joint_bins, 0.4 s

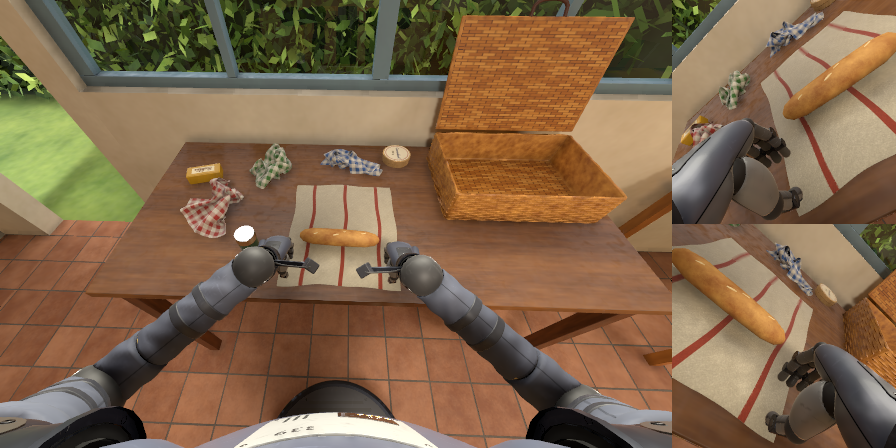R joints 9 30 -39 120 0 -80 49, 451 -145 49, 4 0 -100, 100 -3 4, 40, tips 15 19 124, 21 74 125, 4 74 125, -12 75 122, -27 77 109. L joints 14 31 -43 119 4 -80 49, 461 132 58, 3 0 -100, -100 3 -3, 40, tips 15 -20 124, 21 -74 126, 4 -74 125, -12 -75 122, -27 -77 109. Torso joints 760. Base. Head 0 52. Camera 125 0 664, 62 0 -79, 0 -100 0

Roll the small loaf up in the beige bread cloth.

125 127 127 120 124 137 130 107 128 128 128 128 128 128 128 128 128 128 128 128 128 128 128 123 126 125 117 121 141 130 106 128 128 128 128 128 128 128 128 128 128 128 128 128 128 128 128 128 128 128 128 128
